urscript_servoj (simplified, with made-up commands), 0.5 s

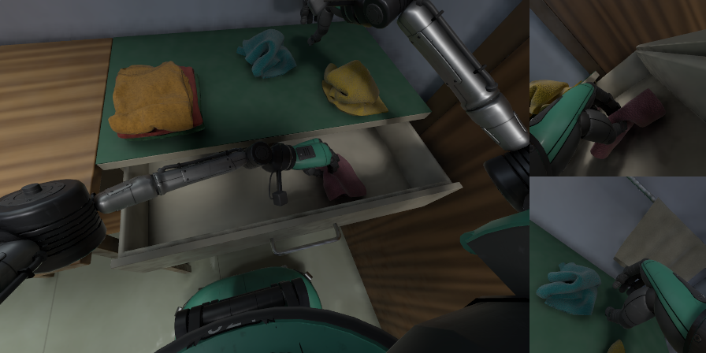R joints 53 54 -30 109 35 -57 36, 657 -259 910, 42 6 -91, 91 5 42, 35, tips 15 22 125, 21 71 125, 4 72 125, -12 72 121, -27 74 109. L joints 66 5 -91 75 116 -17 -66, 399 -274 686, -1 -54 -84, 1 84 -54, 6, tips 17 -38 124, 20 -61 125, 5 -57 126, -12 -53 122, -28 -54 109. Torso joints 156. Base. Head -14 49. Camera 174 -19 1175, 44 -16 -88, -24 -97 6
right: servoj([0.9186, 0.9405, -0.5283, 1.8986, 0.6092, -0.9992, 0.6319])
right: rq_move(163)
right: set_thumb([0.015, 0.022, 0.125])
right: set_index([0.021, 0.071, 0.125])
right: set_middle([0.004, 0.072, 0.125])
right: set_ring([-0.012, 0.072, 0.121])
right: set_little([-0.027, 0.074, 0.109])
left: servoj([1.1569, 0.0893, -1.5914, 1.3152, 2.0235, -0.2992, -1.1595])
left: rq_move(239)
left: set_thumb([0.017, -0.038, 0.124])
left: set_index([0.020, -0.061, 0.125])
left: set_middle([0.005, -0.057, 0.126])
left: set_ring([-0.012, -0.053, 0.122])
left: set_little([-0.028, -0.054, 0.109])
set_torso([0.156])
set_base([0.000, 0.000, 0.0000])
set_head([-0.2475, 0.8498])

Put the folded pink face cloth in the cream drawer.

right: servoj([0.9198, 0.9407, -0.5278, 1.8992, 0.6099, -1.0000, 0.6317])
right: set_thumb([0.015, 0.021, 0.125])
right: set_index([0.021, 0.072, 0.125])
right: set_ring([-0.012, 0.073, 0.122])
right: set_little([-0.027, 0.075, 0.109])
left: servoj([1.2431, 0.0823, -1.6917, 1.3188, 1.9961, -0.2673, -1.0354])
left: rq_move(255)
left: set_thumb([0.020, -0.071, 0.106])
left: set_index([0.020, -0.041, 0.117])
left: set_middle([0.005, -0.044, 0.120])
left: set_ring([-0.012, -0.052, 0.122])
set_base([0.000, 0.000, -0.0001])
